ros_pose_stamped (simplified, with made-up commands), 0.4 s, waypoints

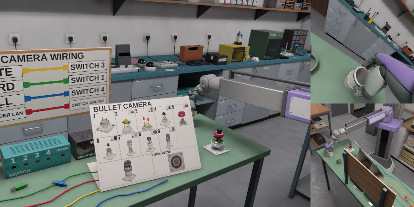R 839 -360 63, 0 0 -100, 87 -50 0, 49, tips 15 14 122, 24 78 123, 6 78 123, -8 29 71, -16 30 61. Base. Camera 300 890 604, 47 -81 -35, -85 -53 8
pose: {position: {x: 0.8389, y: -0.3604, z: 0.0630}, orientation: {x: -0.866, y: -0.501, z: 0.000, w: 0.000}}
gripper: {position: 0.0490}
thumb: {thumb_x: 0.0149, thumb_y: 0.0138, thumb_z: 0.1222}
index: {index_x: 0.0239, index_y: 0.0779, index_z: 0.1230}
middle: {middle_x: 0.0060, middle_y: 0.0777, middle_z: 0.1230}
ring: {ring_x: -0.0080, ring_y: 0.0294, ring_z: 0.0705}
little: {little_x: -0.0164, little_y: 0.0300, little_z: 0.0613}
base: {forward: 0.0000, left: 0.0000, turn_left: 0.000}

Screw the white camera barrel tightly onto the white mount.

pose: {position: {x: 0.8389, y: -0.3602, z: 0.0677}, orientation: {x: -0.866, y: -0.500, z: -0.001, w: 0.000}}
gripper: {position: 0.0340}
thumb: {thumb_x: 0.0159, thumb_y: 0.0330, thumb_z: 0.1182}
index: {index_x: 0.0227, index_y: 0.0668, index_z: 0.1220}
middle: {middle_x: 0.0060, middle_y: 0.0676, middle_z: 0.1209}
ring: {ring_x: -0.0079, ring_y: 0.0288, ring_z: 0.0642}
little: {little_x: -0.0162, little_y: 0.0313, little_z: 0.0568}
